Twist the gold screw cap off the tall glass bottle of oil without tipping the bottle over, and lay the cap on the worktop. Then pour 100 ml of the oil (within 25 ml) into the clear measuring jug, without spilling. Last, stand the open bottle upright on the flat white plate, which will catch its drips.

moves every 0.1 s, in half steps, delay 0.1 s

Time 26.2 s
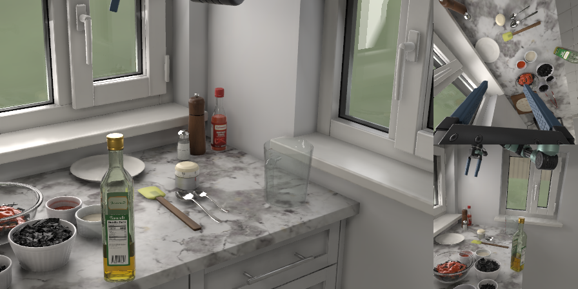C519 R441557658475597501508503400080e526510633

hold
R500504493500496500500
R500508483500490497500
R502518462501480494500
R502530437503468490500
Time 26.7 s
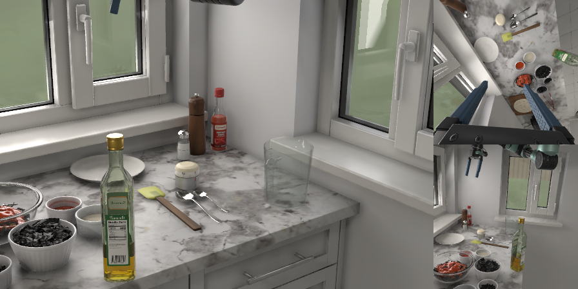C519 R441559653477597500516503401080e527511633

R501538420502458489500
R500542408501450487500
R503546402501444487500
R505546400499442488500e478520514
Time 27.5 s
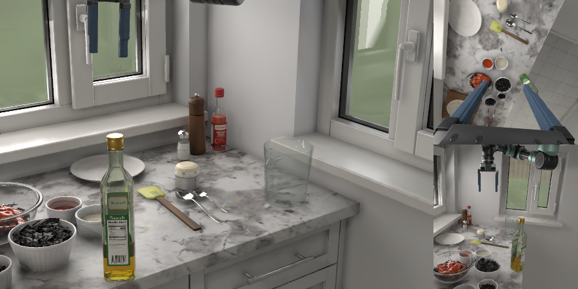C519 R442579612500599488585494447080e516517638

R507540404487432492500
R507538407484434492500
R507536411483434493500e429542511
R508534415479434495500
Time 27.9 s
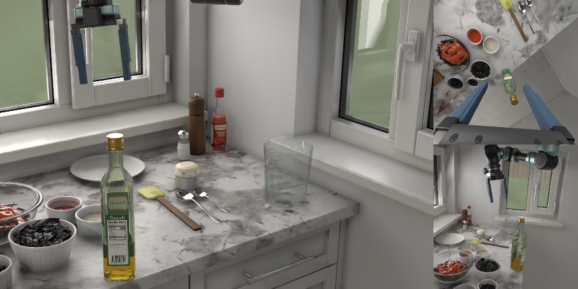C519 R444587591515597481599485497080e500524641

R510530421478434496500
R512528425476434498500
R510524429474436499500
R509522434472438498500
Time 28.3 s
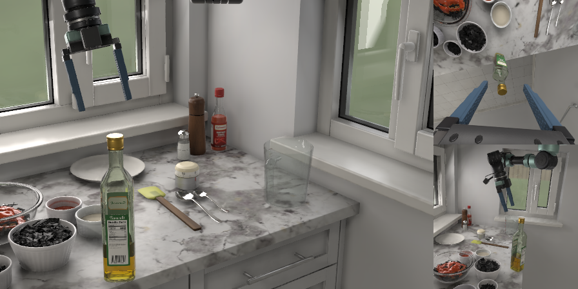C519 R446593574528592474587487548080e485533640

R510518446473446500500
R510514456476456500500e470542489
R508508470481468501500e481536491
R504504482488480501500e489520495
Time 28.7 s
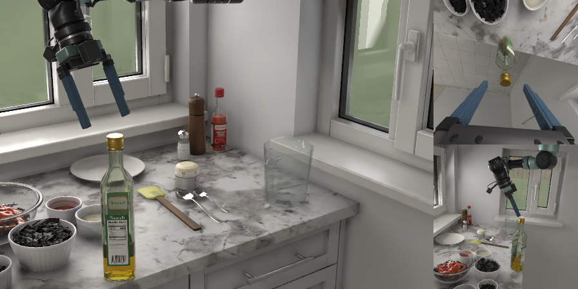C519 R448597565538587470565498576080e477542637

R501502492494490502500
hold
hold
R502502499500502500497
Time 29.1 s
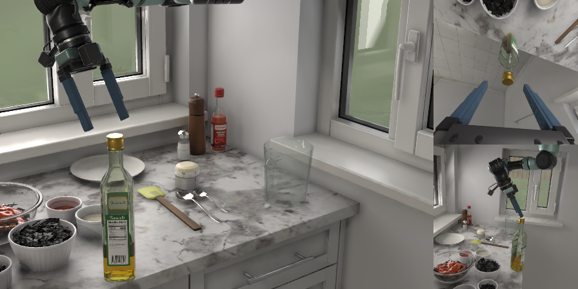C519 R449597563539587469561500579080e477543637

R503508498
R508516497500500500491
R513528493
R520540490500500500491
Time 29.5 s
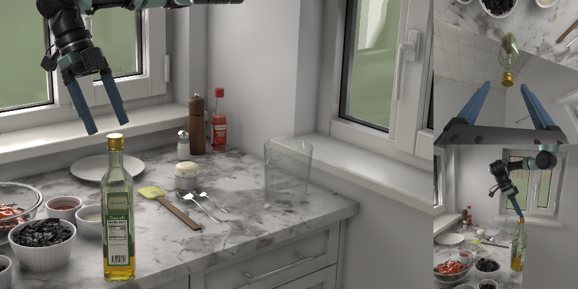C519 R450601563539587469562500579068e478545637

R522548489
R522546489500500500497
R516534491
R509522496
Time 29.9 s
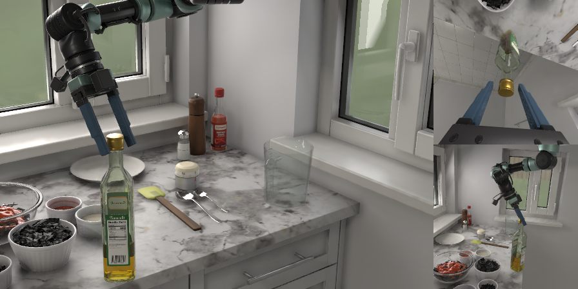C519 R455610560539586469562500579056e480549636

R503510498
hold
hold
R500500500500500500460
R500500500500500500460
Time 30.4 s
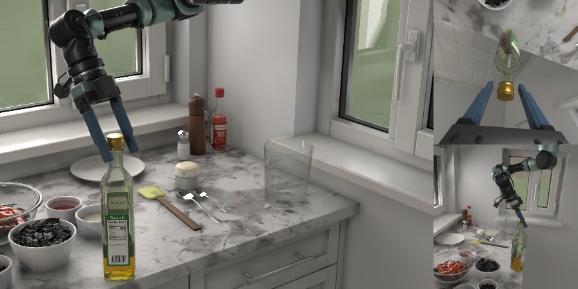C519 R455611560539587469562500579055e480550636

R500500500500500500460
R500500500500500500465
hold
hold
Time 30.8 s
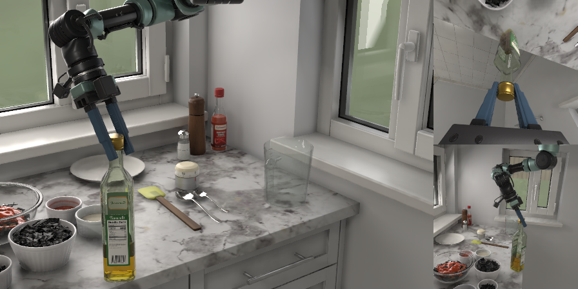C519 R455611560539587469562500579031e480550636

R501486502
R500470503
R500440500
R500416500e495466506
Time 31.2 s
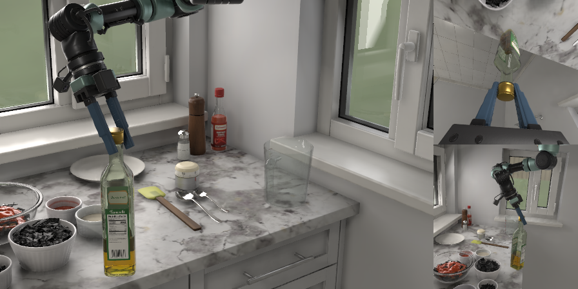C519 R455605560539587469562500579031e480546637

R497402512500504500500e507460510
R492406530500512500500
R487440561500524500500
R483476586499534498500
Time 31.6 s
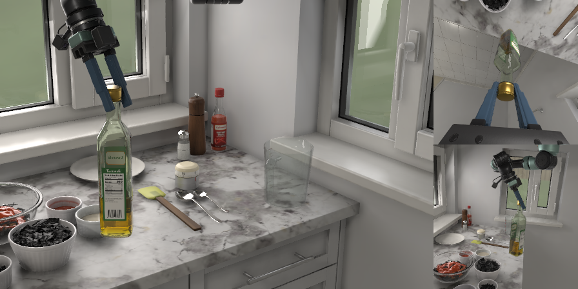C519 R454587567535587465569501572031e487538640

R481494600500536497500
R479498601502536499500e577500501
R478498600503538500500
R477498598501538502500
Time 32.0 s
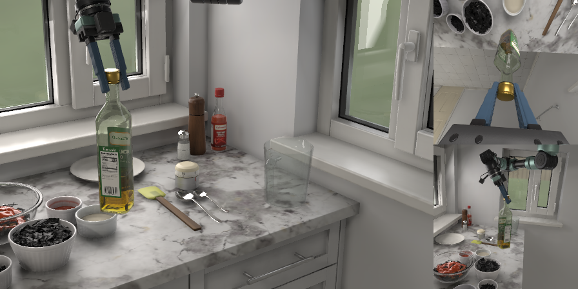C519 R449586589525586456587500550031e505538640

R477500601500538500500
R478500602502538499500
R478498602503538500500
R477498601503536500500
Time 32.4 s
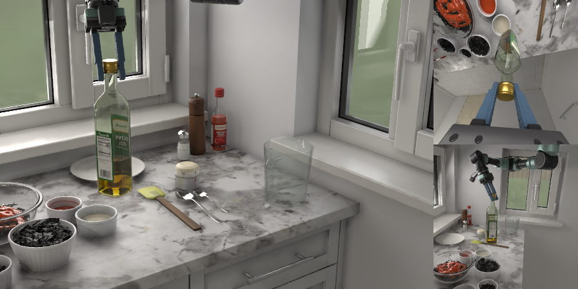C519 R444586611511586451597500522031e512536639

R477498601500538500500
R478500600500538500500e496504501
R479510594503534500500
R481526580503530500500
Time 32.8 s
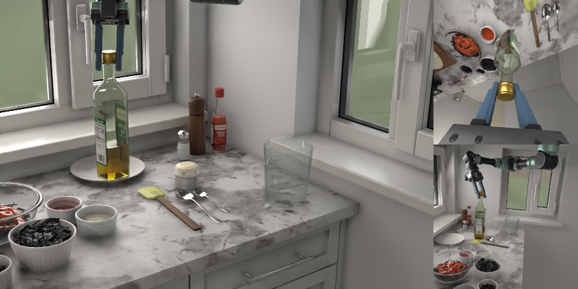C519 R439587633497586450600500495031e512537639

R489546550502518499500
R495560521500508500500
R497566502
R499564498
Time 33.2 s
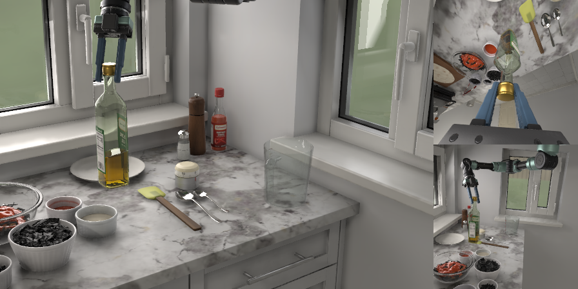C519 R438600640493586450599500486031e510542639

R499556498
R500544500
R500530500
R500516500
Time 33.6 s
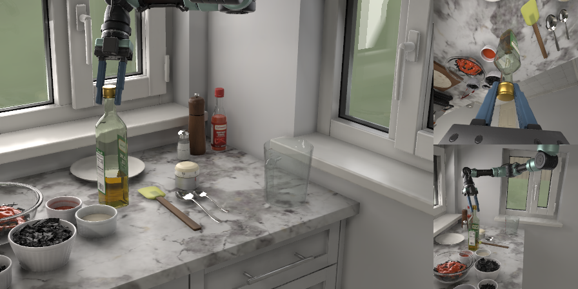C519 R438611640493586450599500486031e509547638

hold
hold
R502502499502500499536
hold
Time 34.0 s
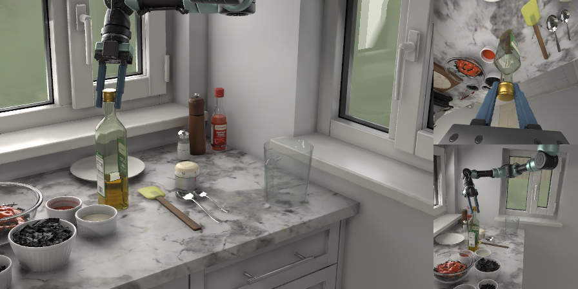C519 R438611640493587450599500486032e509547638

R501502502500500500500
hold
hold
hold
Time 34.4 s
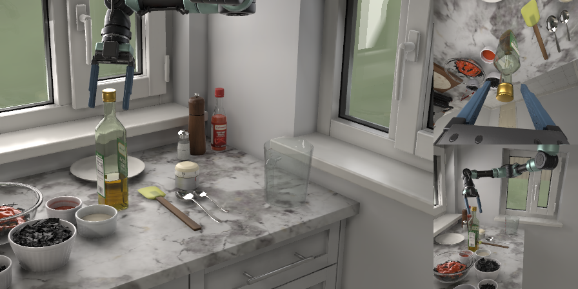C519 R438612640493587451599500486067e509548638

R500498500500500500503
R501490504
R501478512500500500508
R505458524
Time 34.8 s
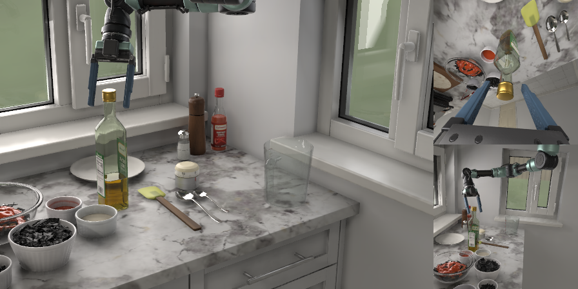C519 R438609641493587450599500486078e509546638

R505442531500504497500
R504444522509520489500
R500454507516536478500
R500466497522552472500
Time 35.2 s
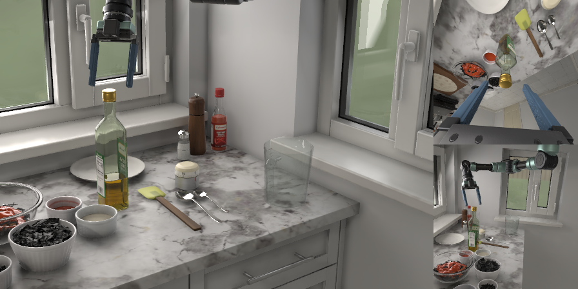C519 R439598645494590457596493471078e510538640

R499476491526562471500
R499484491528566475500e516458498
R498490494528568477500e510460497
R499498496527566483500e503462498
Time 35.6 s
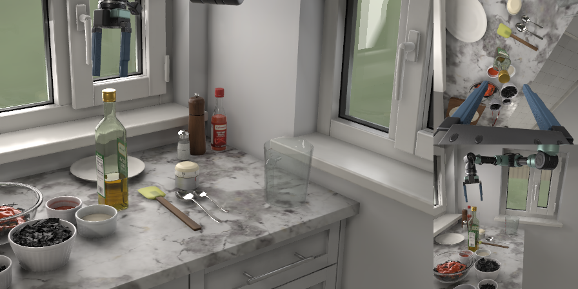C519 R438594644497598480569488428078e514528639

R500502497525560487500
R499506498520548490500
R499508498516538496500
R500506500510526497500
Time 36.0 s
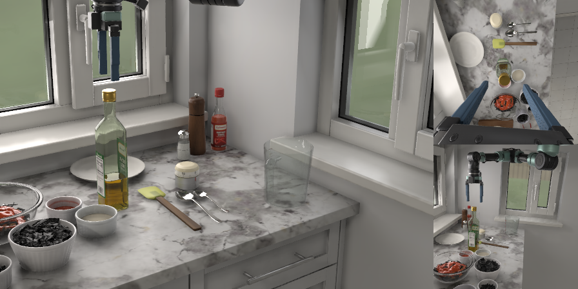C519 R438595643499600497537498407078e513522639

R500504500506516498500
hold
R500500500
hold
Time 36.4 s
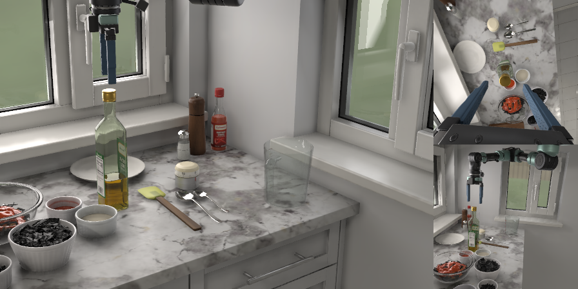C519 R438595643500600500530500405078e513521639

hold
R500512500500500500495
R500528500500500500478
R498550501
R498564501500500500491
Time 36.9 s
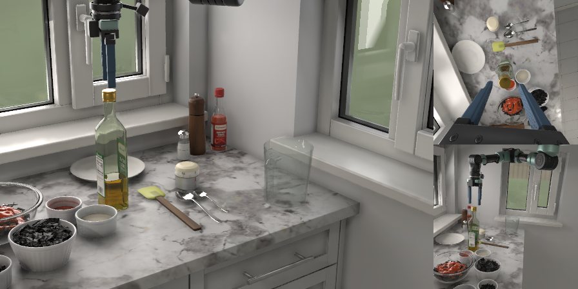C519 R438601643500600500530500405056e512524639

R497554500
R497536500
R500516500
hold
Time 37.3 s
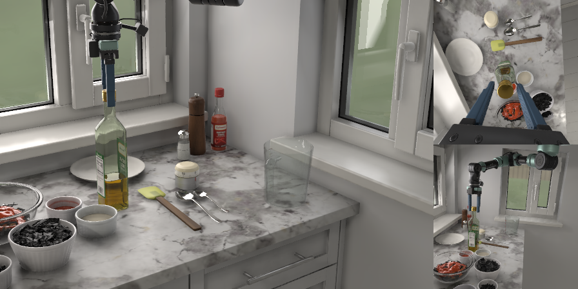C519 R438610644500600500530500405050e511528640

R500500500
R500500500500500500460
R500500500500500500460
R500500500500500500460
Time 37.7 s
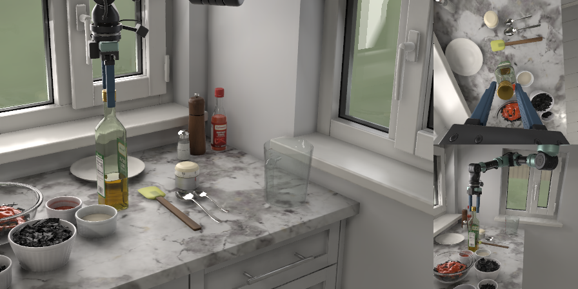C519 R438610644500600500530500405032e511528640

hold
hold
R500508500
R500514500
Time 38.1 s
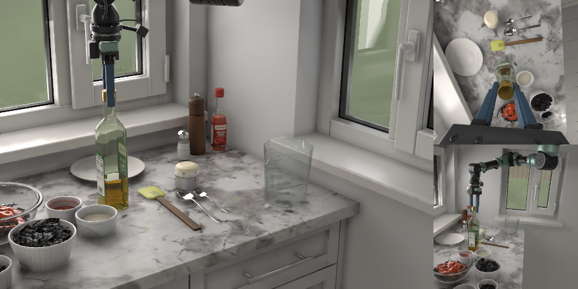C519 R438610644500600500530500405031e511528640

R502520499500494500500
R502526499500488500500
R502528499500482500500
R502528499500480500500
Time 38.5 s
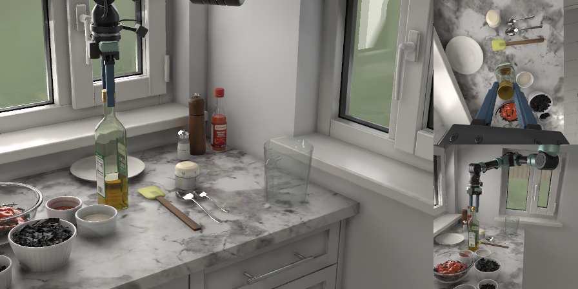C519 R438610644499600500537501407031e511528640

R502530499499486498500
hold
hold
R504530499499452498500
